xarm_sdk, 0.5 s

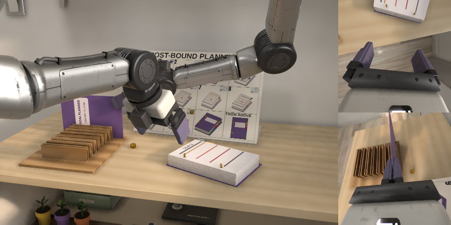R 449 98 890, 44 80 -40, 87 -49 0, 2. L 60 45 926, 34 -40 -85, -77 -64 0, 94. Base. Camera -636 216 1184, 92 -25 -29, -26 -96 -1
right.set_servo_cartesian([448.7, 98.1, 890.4, -179.6, -66.1, 60.6])
right.set_gripper_position(15)
left.set_servo_cartesian([60.0, 45.4, 926.4, -179.8, -32.0, -50.2])
left.set_gripper_position(850)
base.move(0.0, 0.0, 0.0)

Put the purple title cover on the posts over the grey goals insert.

right.set_servo_cartesian([422.9, 55.4, 937.8, -180.9, -65.9, 60.7])
right.set_gripper_position(0)
left.set_servo_cartesian([60.3, 45.2, 926.5, -179.7, -32.0, -50.2])
base.move(0.0, 0.1, 0.0)
